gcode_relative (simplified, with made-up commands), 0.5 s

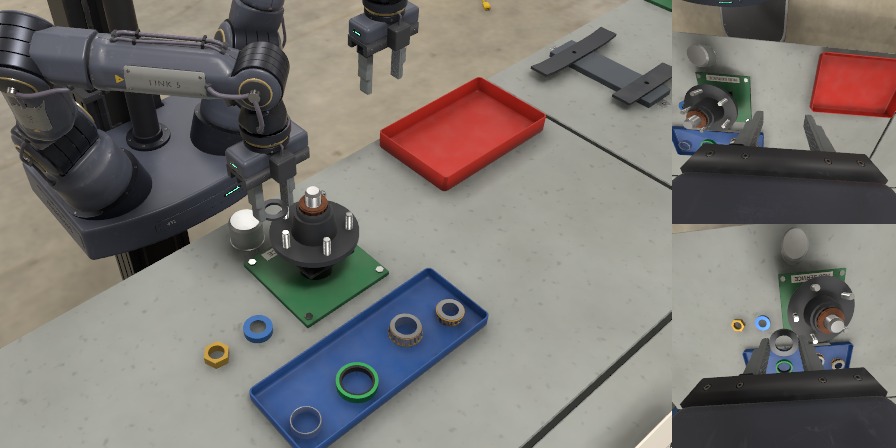R 475 -43 217, 1 0 -100, 0 100 0, 41. L 393 248 269, 0 0 -100, 0 100 0, 58. Base. Camera 1170 -498 994, -55 45 -70, 64 76 -1

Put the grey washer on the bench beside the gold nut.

T1 G91 G1 X15.2 Y-114.1 Z-23.2 A0.0 B0.0 C0.0 S1.1
T2 G91 G1 X0.3 Y-2.1 Z0.2 A0.0 B0.0 C-0.3 S58.2
